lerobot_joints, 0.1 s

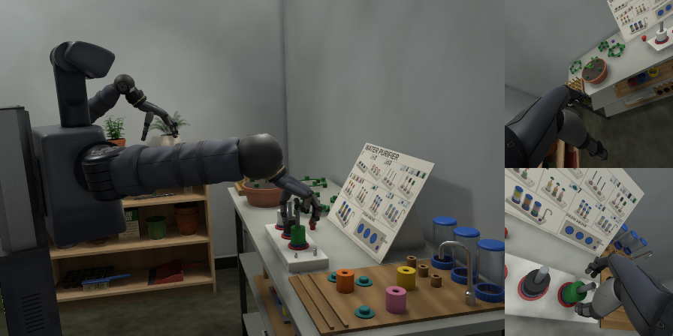R joints 100 49 -104 111 57 -88 102, 558 -250 115, 0 1 -100, 80 -61 0, 59, tips 15 9 125, 24 83 126, 6 83 126, -10 42 59, -22 41 54. L joints 90 89 -50 120 96 -90 23, 404 379 313, 0 0 -100, -98 18 0, 96, tips 15 12 123, 21 -106 124, 4 -106 125, -13 -107 122, -28 -104 102. Torso joints 598. Base. Camera -161 -1179 502, 51 83 -20, 84 -53 -5
{"right_j1.pos": 99.7, "right_j2.pos": 48.6, "right_j3.pos": -103.6, "right_j4.pos": 110.9, "right_j5.pos": 57.4, "right_j6.pos": -88.4, "right_j7.pos": 101.8, "right_grip.pos": 62, "right_thumb_x.pos": 14.6, "right_thumb_y.pos": 9.0, "right_thumb_z.pos": 124.7, "right_index_x.pos": 23.8, "right_index_y.pos": 83.4, "right_index_z.pos": 125.6, "right_middle_x.pos": 6.2, "right_middle_y.pos": 83.1, "right_middle_z.pos": 125.9, "right_ring_x.pos": -9.9, "right_ring_y.pos": 41.9, "right_ring_z.pos": 58.8, "right_little_x.pos": -21.9, "right_little_y.pos": 40.7, "right_little_z.pos": 53.6, "left_j1.pos": 89.9, "left_j2.pos": 88.8, "left_j3.pos": -50.2, "left_j4.pos": 120.3, "left_j5.pos": 96.1, "left_j6.pos": -89.9, "left_j7.pos": 23.1, "left_grip.pos": 100, "left_thumb_x.pos": 15.1, "left_thumb_y.pos": 12.0, "left_thumb_z.pos": 123.1, "left_index_x.pos": 21.1, "left_index_y.pos": -105.7, "left_index_z.pos": 124.2, "left_middle_x.pos": 4.0, "left_middle_y.pos": -106.2, "left_middle_z.pos": 125.3, "left_ring_x.pos": -12.5, "left_ring_y.pos": -106.9, "left_ring_z.pos": 121.5, "left_little_x.pos": -28.1, "left_little_y.pos": -104.4, "left_little_z.pos": 102.2, "t1.pos": 597.6, "forward.pos": 0.0, "left.pos": 0.0, "turn_left.pos": 0.0}

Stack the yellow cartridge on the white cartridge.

{"right_j1.pos": 101.1, "right_j2.pos": 52.6, "right_j3.pos": -103.4, "right_j4.pos": 109.2, "right_j5.pos": 58.2, "right_j6.pos": -86.4, "right_j7.pos": 96.3, "right_grip.pos": 66, "right_thumb_x.pos": 14.7, "right_thumb_y.pos": 7.5, "right_thumb_z.pos": 124.6, "right_index_x.pos": 23.8, "right_index_y.pos": 86.1, "right_index_z.pos": 125.5, "right_middle_x.pos": 6.2, "right_middle_y.pos": 85.7, "right_middle_z.pos": 125.9, "right_ring_x.pos": -9.9, "right_ring_y.pos": 40.8, "right_ring_z.pos": 63.0, "right_little_x.pos": -21.3, "right_little_y.pos": 39.7, "right_little_z.pos": 57.3, "left_j1.pos": 89.9, "left_j2.pos": 88.7, "left_j3.pos": -50.2, "left_j4.pos": 120.4, "left_j5.pos": 96.0, "left_j6.pos": -89.9, "left_j7.pos": 23.2, "left_grip.pos": 100, "left_thumb_x.pos": 15.1, "left_thumb_y.pos": 12.0, "left_thumb_z.pos": 123.1, "left_index_x.pos": 21.1, "left_index_y.pos": -105.7, "left_index_z.pos": 124.2, "left_middle_x.pos": 4.0, "left_middle_y.pos": -106.2, "left_middle_z.pos": 125.3, "left_ring_x.pos": -12.5, "left_ring_y.pos": -106.9, "left_ring_z.pos": 121.5, "left_little_x.pos": -28.1, "left_little_y.pos": -104.4, "left_little_z.pos": 102.2, "t1.pos": 598.0, "forward.pos": 0.0, "left.pos": 0.0, "turn_left.pos": 0.0}
